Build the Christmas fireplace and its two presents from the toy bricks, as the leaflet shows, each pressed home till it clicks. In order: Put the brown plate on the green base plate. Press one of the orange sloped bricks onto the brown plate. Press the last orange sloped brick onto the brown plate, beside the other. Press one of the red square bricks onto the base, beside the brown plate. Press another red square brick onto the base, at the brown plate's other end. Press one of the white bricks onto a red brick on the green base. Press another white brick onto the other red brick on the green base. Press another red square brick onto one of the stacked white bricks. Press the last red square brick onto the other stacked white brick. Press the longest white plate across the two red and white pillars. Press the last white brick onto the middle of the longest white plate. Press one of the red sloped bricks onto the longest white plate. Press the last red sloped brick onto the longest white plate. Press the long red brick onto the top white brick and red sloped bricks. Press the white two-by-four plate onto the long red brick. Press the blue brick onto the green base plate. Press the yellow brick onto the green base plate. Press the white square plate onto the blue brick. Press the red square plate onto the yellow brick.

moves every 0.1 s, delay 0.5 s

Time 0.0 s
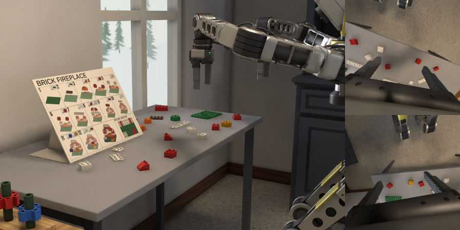C513 R593572716500600500463500407110e645528764 L526568640500600500463500407110e555526576

hold
B501500496
B503500487
B505500474
L500500501 B507500461
R501500501 B510499449
L500500502 B512499439
B513499432
B514499427
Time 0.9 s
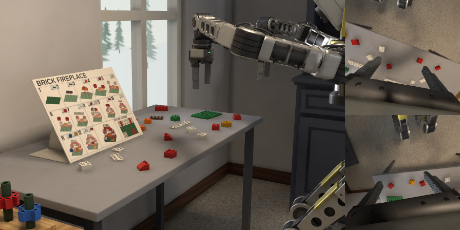C513 R595572718500600500459500409110e649528765 L525568645500600500460500409110e552526580

B515499423
B515499422
B515499424
B514499429
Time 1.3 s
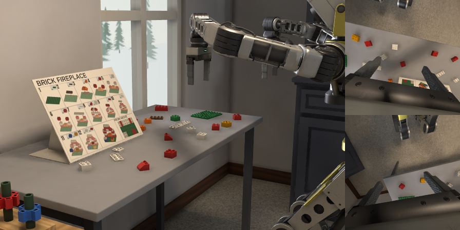C513 R607572732500600500442500419110e667528767 L524568675500600500442500418110e539526602

B513500436
B511500444
B509500454
L500500499 B506499466
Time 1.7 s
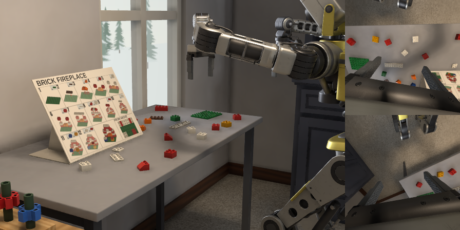C513 R622572743500600500427500432110e690528765 L529568704500600500427500432110e528526633

B504499480
L499500499
R499500500 L499500499 B505500508
L499500499 B513501522
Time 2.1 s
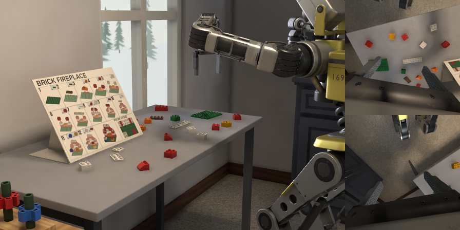C513 R636572750500600500416500445110e706528760 L538568727500600500416500445110e525526657

R498501500 B522501537
R498501501 L498501500 B530501549
R499500500 B537502560
R499500500 B542503568
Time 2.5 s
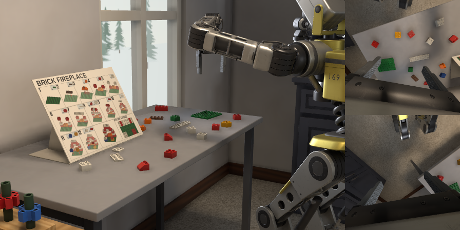C513 R638572752500600500415500448110e709528760 L539568731500600500415500448110e524526662

R498500500 L499501500 B544503573
B545503574
B544503573
B541503568
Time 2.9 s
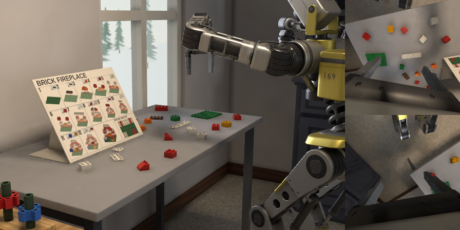C513 R617572760500600500423500437110e686528777 L522568725500600500423500436110e517527654

B536502561
B530501551
B523501539
R501500500 L501500501 B515501524
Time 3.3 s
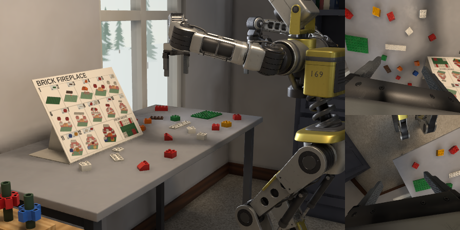C513 R582572766500600500438500421110e646528798 L497568712500600500438500421110e508527642

B506500510
R502500501 L501499501
hold
hold
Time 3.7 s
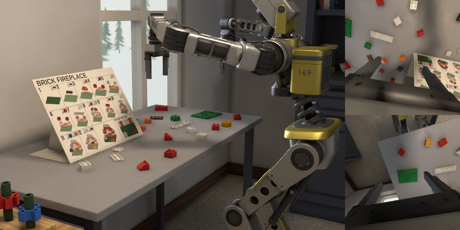C513 R557572766500600500451500413110e615528808 L481568699500600500452500413110e503527631

hold
hold
hold
R488505499500505500460
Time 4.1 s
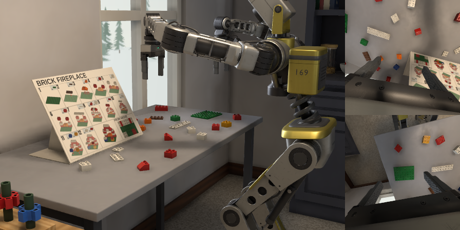C513 R555572766500600500453500412110e612528808 L480568698500600500453500412110e502527631

R474511498500511500460
R461516497499519499460
R453519496499527499473
R453520496499536499500
R456518496499541499500
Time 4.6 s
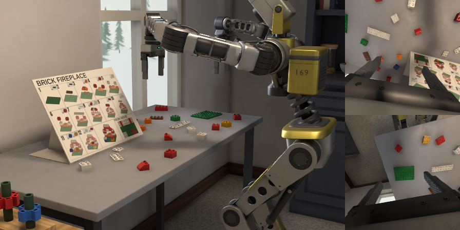C513 R553572766500600500451500413108e610528808 L480568698500600500453500412110e502527631

R461516497499544500500e471502485
R465514497498545501500e476500486
R468513497498545501500
R470513497498544501500
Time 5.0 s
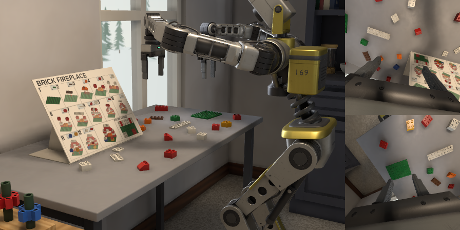C513 R535580764502600498422500438050e595529803 L480568698500600500453500412110e502526631

R471513498498544501500
R471512498498544501500
R470513498498544501500
R469514498499544502500
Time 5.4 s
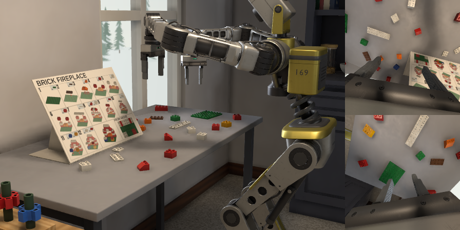C513 R520586762500600495400500498050e584530797 L480568698500600500453500412110e502526631

R467516498499544502500
R464519498499544502500
R460524498500542502500
R458528497500539502500
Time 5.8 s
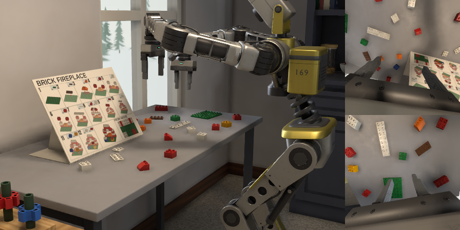C513 R507592761496600493419501559050e576533791 L480568698500600500453500412110e502526631

R464531497500530502500
R472531499500521502500
R484526500500512501500
R493519500501506501500
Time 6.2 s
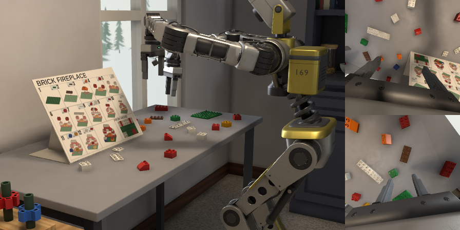C513 R492600760491600497470500595050e566538781 L480568698500600500453500412110e502526631

R498510500501503501500
R499503500
hold
R500500500
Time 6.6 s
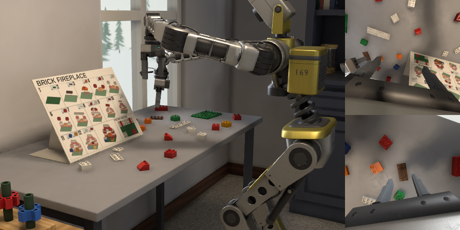C513 R480613759489599500504501600050e557548765 L480568698500600500453500412110e502526631

R500502500
R500508500
R501515500
R501518500
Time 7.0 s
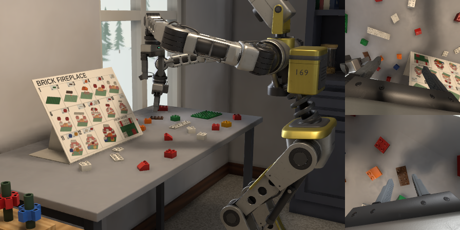C513 R479615759488599501507500600050e557549764 L480568698500600500453500412110e502527631

R500516501
R500511500
R500506500
hold
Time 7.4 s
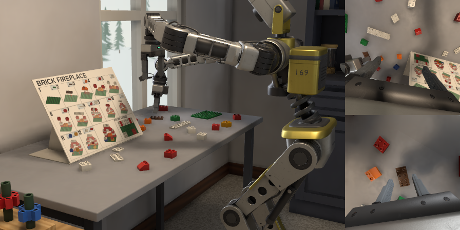C513 R479618759488599501506500600050e557551763 L480568698500600500453500412110e502527631

R500501500
hold
hold
R500500500500500500460
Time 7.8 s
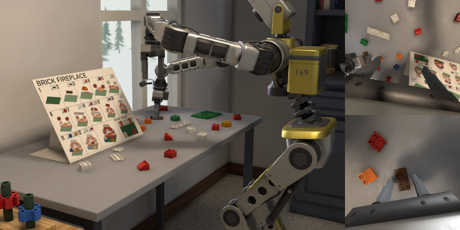C513 R479623759488599501506500600050e557554761 L480568698500600500453500412110e502527631

R500500500500500500460
R500500500500500500460
R500500500500500500490
R500498500500499500490
R502487500500498500490
R505475501500498500500
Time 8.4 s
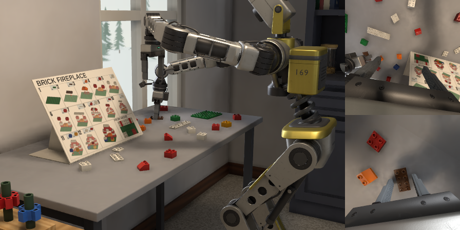C513 R479624759488599501506500600031e557554761 L480568698500600500453500412110e502527631

R515472504500495500500
R527477505499493500500
R536481506499490499500e527475544 Le500500500
R545485507500484499500
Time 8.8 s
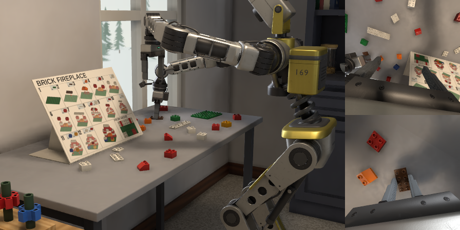C513 R480623759488599501505500600031e557553763 L480568698500600500453500412110e502527631

R553489508500477499500
R557494509499471499500
R558497509499467499500
R558499509500467499500
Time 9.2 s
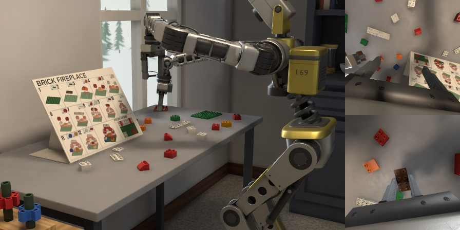C513 R487612761487599500497500600031e565543779 L480568698500600500453500412110e502527631

R557502509500469499500
R557507509500474499500
R553512509500479499500
R544518507500486500500
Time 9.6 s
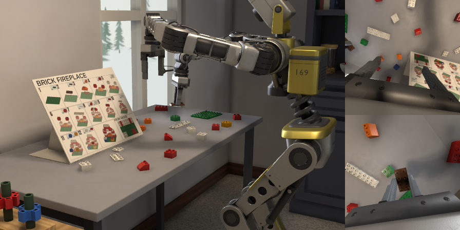C513 R510608764488599495463500593031e583538797 L480568698500600500453500412110e502527631

R532523505500491500500
R517522503500495499500
R506517501500497499500e500504500
R501509500
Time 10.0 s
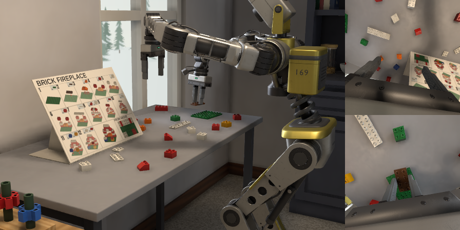C513 R534610769491599492428499570031e602539807 L480568698500600500453500412110e502527631

hold
hold
hold
R500502500499501500500
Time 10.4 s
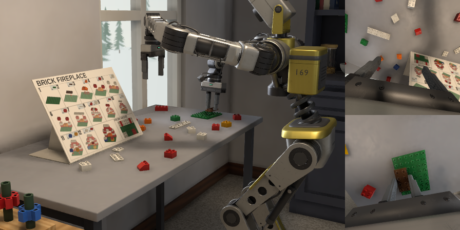C513 R545618771493599491420500561031e609542810 L480568698500600500453500412110e502527631

R500504500499501501500
R500504500
R500503499
R500503499
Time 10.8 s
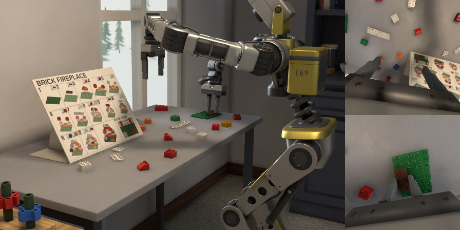C513 R545620771493599491420500560031e608542809 L480568698500600500453500412110e502527631

R500505500
R500509500
R500513500
R500510500
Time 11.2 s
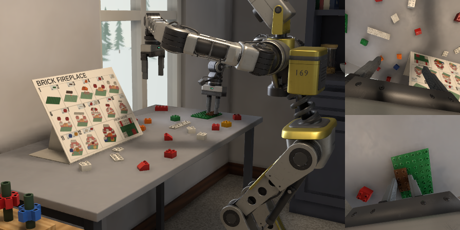C513 R545621770492599490421500561031e609543810 L480568698500600500453500412110e502527631

R500503500
R501502500
hold
hold
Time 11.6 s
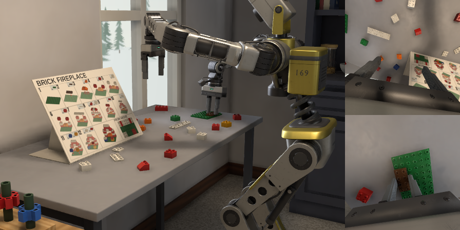C513 R545622770491599490420499561031e608543810 L480568698500600500453500412110e502527631

R501502500499499499519 L500500500500500500460
L500500500500500500460
L500500500500500500460
L500500501500500500473
hold
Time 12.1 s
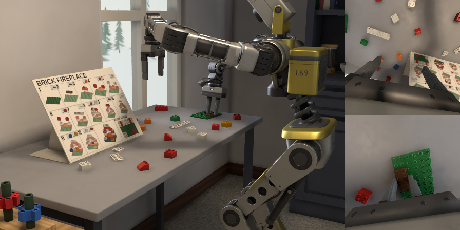C513 R545622770491599490420499561031e609543810 L480568698500600500453500412110e502527631

hold
R501496500 L499505504500497499500
R501484501500499499500 L497512513499492499500
R507472507501495499500 L496520522499483498500
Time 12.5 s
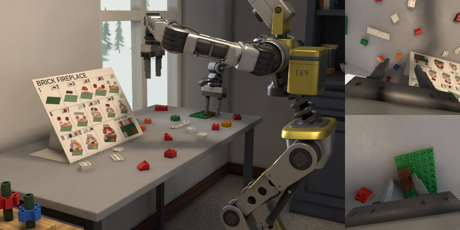C513 R545622770491599490420499560050e609543810 L480568698500600500453500412054e502527631

R519468516501488499500 L495526529499473496500
R530475525503479498500 L495527530499466494500
R538486532505469498500e541495503 L497524528499462494500
R541496535505464498500e544500501 L497520523500461494500
